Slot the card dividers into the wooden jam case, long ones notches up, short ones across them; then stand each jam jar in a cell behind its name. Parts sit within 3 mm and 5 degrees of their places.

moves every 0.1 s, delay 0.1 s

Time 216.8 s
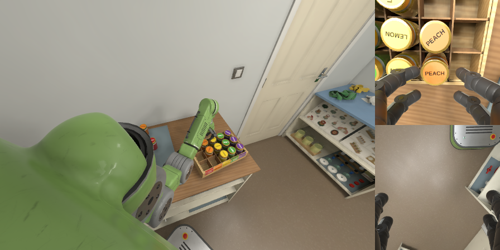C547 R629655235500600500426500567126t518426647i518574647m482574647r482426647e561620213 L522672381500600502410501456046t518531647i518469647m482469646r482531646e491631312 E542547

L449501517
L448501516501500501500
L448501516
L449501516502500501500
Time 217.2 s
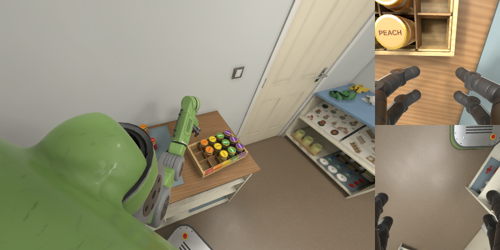C547 R629655235500600500426500567126t518426647i518574647m482574647r482426647e561620213 L500672388500600503410501457047t518531647i518469647m482469646r482531646e483631314 E542547

L449501516
L449502516
L449502516501500502500
L449501516
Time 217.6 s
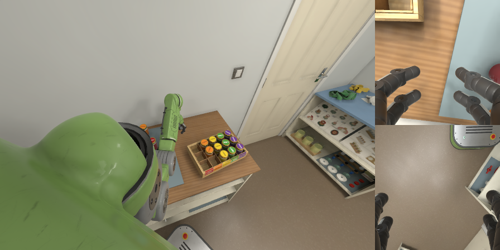C547 R629655235500600500426500567126t518426647i518574647m482574647r482426647e561620213 L478673396498600504410501457047t518531647i518469647m482469646r482531646e476630318 E542547

L449501516
L448500516502499501500
L449500516
L449501516502500501500
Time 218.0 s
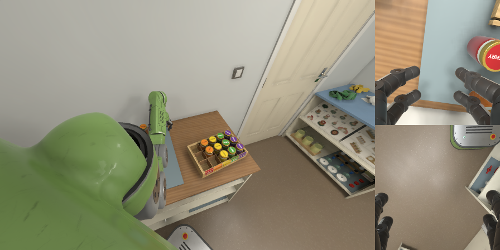C547 R629655235500600500426500567126t518426647i518574647m482574647r482426647e561620212 L456674403498600505410500456047t518531647i518469647m482469646r482531646e467627325 E542547

L449501516
L450501516502500501500
L450500516
L454500514
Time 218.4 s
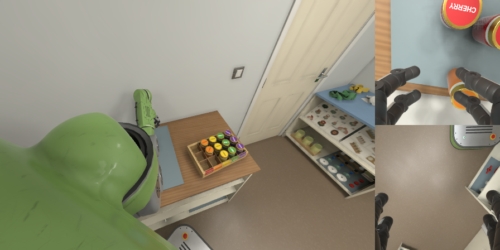C547 R629655235500600500426500567126t518426647i518574647m482574647r482426647e561620212 L434675410497600507410500456047t518531647i518469647m482469646r482531646e457621332 E542547

L462499511502500501500
L475499507
L490499502
hold
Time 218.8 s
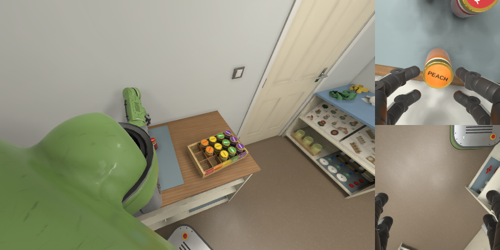C547 R630654235500600500426500567126t518426647i518574647m482574647r482426647e562620212 L423676414497600508410501456047t518531647i518469647m482469646r482531646e451616336 E542547

hold
hold
hold
hold
hold
